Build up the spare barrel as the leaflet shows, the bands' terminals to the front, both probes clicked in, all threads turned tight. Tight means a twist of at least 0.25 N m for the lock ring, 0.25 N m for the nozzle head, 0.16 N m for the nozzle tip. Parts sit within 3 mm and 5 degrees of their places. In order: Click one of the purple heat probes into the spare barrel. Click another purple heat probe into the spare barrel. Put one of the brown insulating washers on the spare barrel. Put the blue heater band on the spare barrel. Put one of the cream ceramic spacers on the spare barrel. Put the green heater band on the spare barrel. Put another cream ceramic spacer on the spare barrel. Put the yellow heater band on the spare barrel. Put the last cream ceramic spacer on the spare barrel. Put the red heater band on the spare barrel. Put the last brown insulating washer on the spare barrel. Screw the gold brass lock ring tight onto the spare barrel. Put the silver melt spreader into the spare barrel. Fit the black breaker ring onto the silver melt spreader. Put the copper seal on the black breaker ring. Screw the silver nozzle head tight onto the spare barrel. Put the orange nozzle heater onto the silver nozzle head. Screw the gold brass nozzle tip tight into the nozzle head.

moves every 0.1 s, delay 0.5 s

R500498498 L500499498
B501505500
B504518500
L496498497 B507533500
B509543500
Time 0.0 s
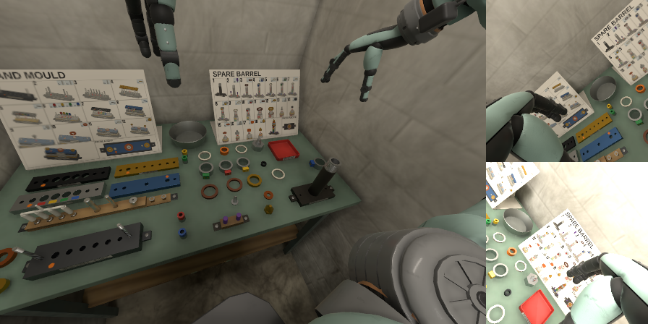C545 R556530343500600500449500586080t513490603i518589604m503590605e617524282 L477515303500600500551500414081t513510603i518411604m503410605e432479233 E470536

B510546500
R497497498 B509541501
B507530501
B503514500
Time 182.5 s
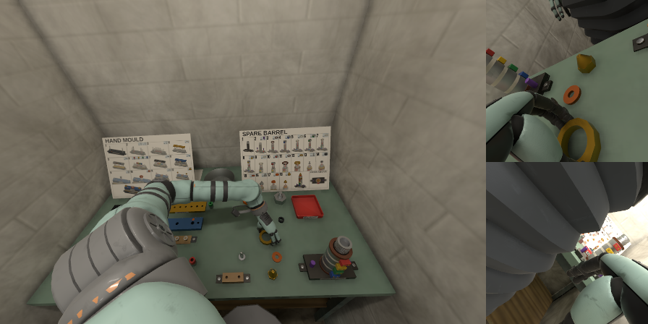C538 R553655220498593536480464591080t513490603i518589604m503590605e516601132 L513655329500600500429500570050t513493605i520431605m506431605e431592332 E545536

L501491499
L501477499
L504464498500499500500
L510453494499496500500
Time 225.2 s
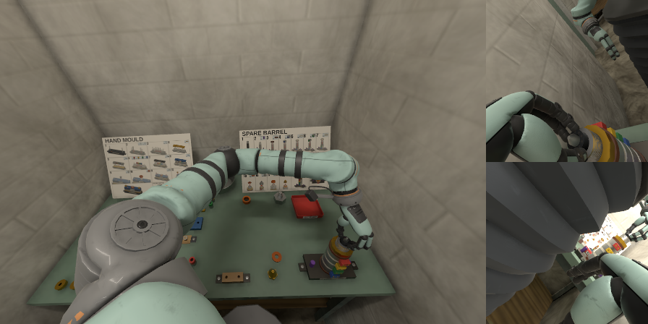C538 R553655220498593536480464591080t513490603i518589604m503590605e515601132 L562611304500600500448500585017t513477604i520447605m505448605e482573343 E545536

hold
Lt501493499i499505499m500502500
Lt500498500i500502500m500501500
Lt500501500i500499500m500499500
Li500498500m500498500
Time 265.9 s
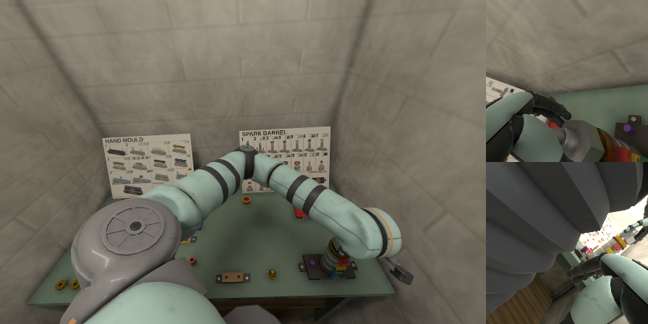C538 R553655220498593536480464591080t513490603i518589604m503590605e515601132 L562612304496600501439499421064t512499605i519423605m505423606e496570338 E545536

L500498500500484499500
hold
hold
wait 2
Lt501499500i501504501m500503500
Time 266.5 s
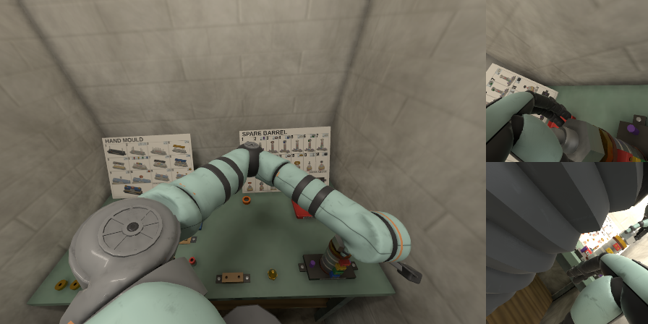C538 R553655220498593536480464591080t513490603i518589604m503590605e516601132 L562612305496600500453499412064t512499605i519423605m505423606e500566337 E545536

Lt501497500i501506501m500505500
Li500506500
Lt500497500m501505500
Lt500497500i500503500m501505500
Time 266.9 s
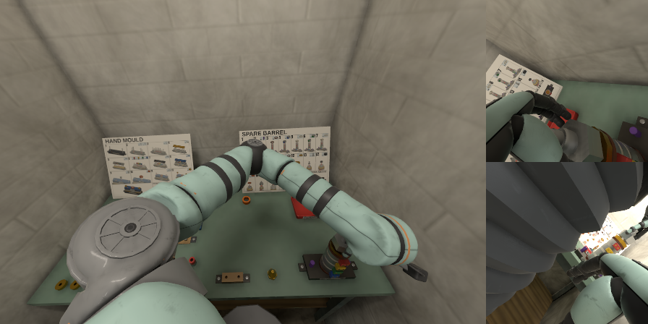C538 R553655220498593536480464591080t513490603i518589604m503590605e515601132 L562612305497600500457499410064t512499605i519423605m505423606e501565337 E545536

Lt500497500i500505500m500505500
Lt500497500m500505500
Lt500497500i500505500m500505500
Lt500497500i500505500m500506500
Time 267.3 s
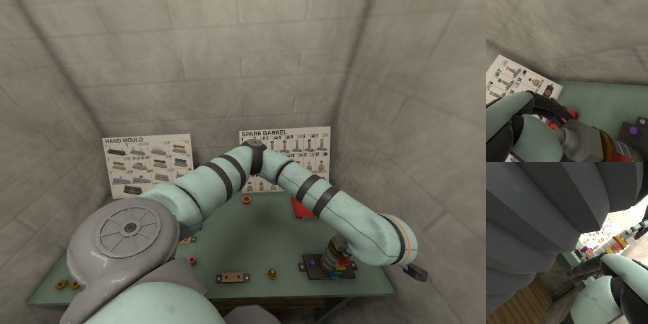C538 R553655220498593536480464591080t513490603i518589604m503590605e515601132 L562612305497600500457499410057t513497605i520428606m505427606e501565337 E545536

Lt500497500i500500499m500501500
Li500502500m500502499
Lt500489499i499505499m500506498
Lt501481498i499510499m500510497
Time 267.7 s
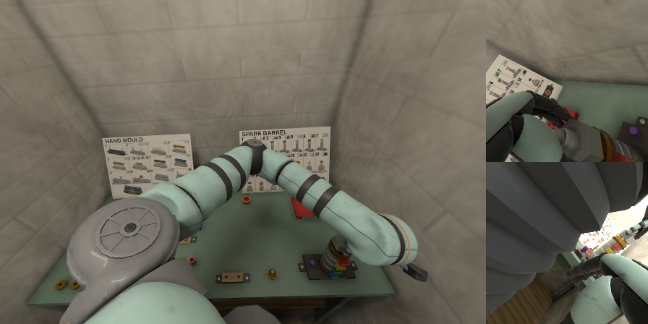C538 R553655220498593536480464591080t513490603i518589604m503590605e515601132 L562612305497600500457499410048t513494605i520433605m505433606e501565337 E545536

Lt501480497i499511498m499511497
L499498500500503500500t501479497i499512498m499513497
L499499499500520500500i499512498e482524505
L498499498500538500500
L498499498500545500500
L498499498500547500500
L497499498500547499500
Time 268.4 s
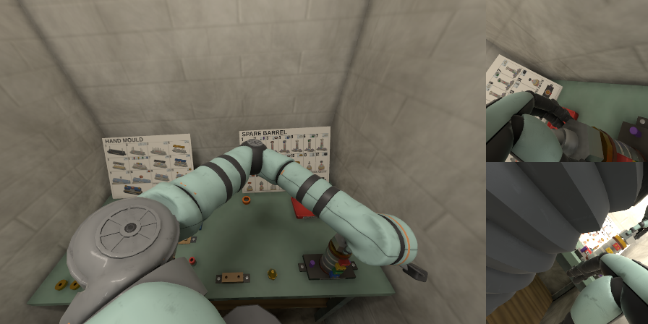C538 R553655220498593536480464591080t513490603i518589604m503590605e515601132 L562612305497600500457499410044t513491605i520435605m506435605e501565337 E545536

L497499498500547499500
L497499498500548500500
L497499498499544499500t496479496i500513498m501511497
L497498498499527499500t491480496m501510497
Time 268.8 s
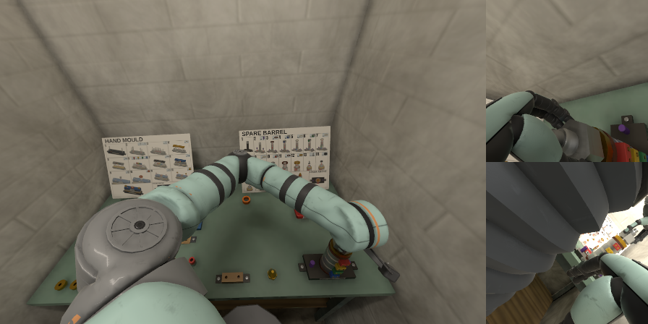C538 R553655220498593536480464591080t513490603i518589604m503590605e515601132 L562612304496600502421498439043t514491605i520435605m505436605e489575339 E545536

L497498497499510500500t487480496i501515497
hold
Lt487481496i499511498m501512496
Lt495487498i499508499m501510497
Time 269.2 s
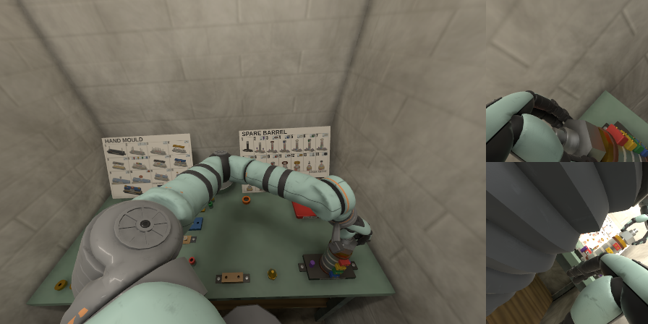C538 R553655220498593536480464591080t513490603i518589604m503590605e515601132 L562612304498600504400498506043t519490605i518434605m504437605e477577343 E545536

Lt497495500i500502500m501503500
Lt500501500i500499500m500499500
L499499501500501500500i500499500m500499500
Lt499502500i499498500m500498500
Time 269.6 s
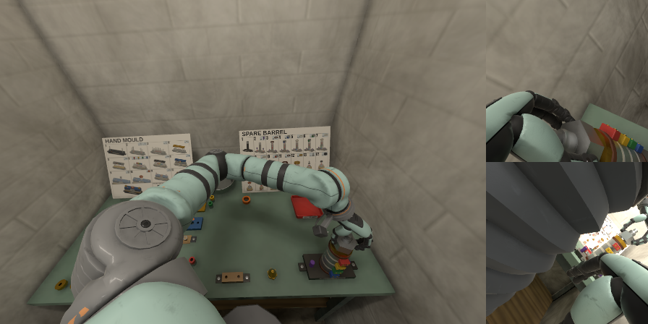C538 R553655220498593537480464591080t513490603i518589604m503590605e515601132 L561612304500600504404499529041t519489605i520436605m504435605e475576344 E545536

Lt499502500i499498500m500498500
Lt498505500i499493500m500493500
Lt496506500i499491500m501492500
Lt495503500i500493500m501494500
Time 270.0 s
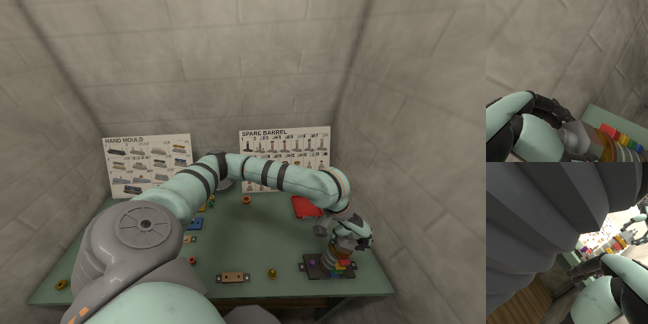C538 R553655220498593536480464591080t513490603i518589604m503590605e515601132 L561612304500600504404499529043t520490605i521435605m504434606e475576344 E545536

Lt495501500i500497500
hold
Li500501500
Lt499500500
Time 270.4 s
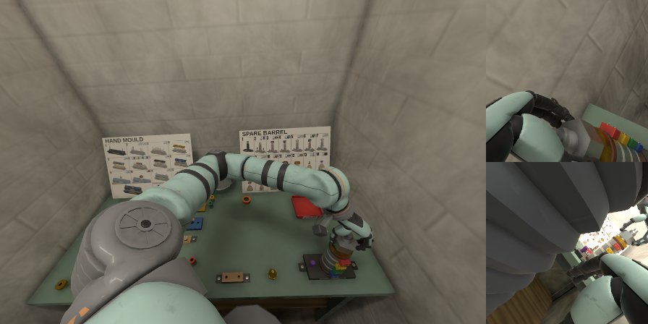C538 R553655220498593536480464591080t513490603i518589604m503590605e515601132 L561612304500600504405499530049t520493605i520432605m504431606e475576344 E545536

hold
hold
L499485499t499499500m501501500
L498472500t500494500i500503500m501503499
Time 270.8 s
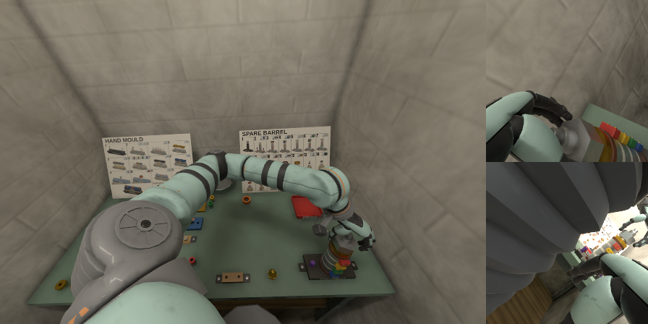C538 R553655220498593536480464591080t513490603i518589604m503590605e515601132 L561612304500600504405499530058t513496605i520426605m505425606e475576344 E545536

L492464506500501500500t500498500i500502500m500502500
L484462515500502500500t500497500i500502500m500502500
L474472525499502500500t500489499i500506500m500506499e468482508
L467485534499502500500t500498500i500502500m500502500e457491505
L463496537499503500500t500491499i500506500m500505499
L463503538499503501500t500505500i500498500m500498500
